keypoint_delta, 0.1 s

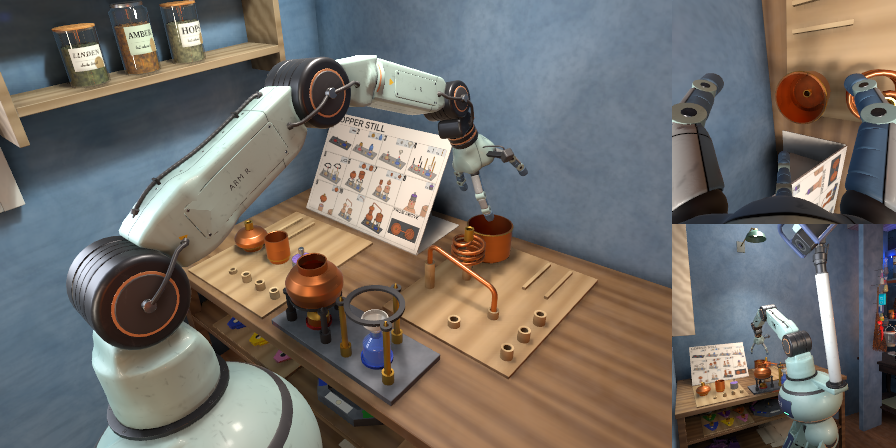R 309 502 996, 46 88 13, -87 47 -13, 142, tips 0 -79 147, 68 40 146, -68 40 147. Base. Camera 1472, -4 49 87, 100 8 0

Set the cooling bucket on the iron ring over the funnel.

R522531516499488516520498493t500500500i499499500m500500500 B500500500
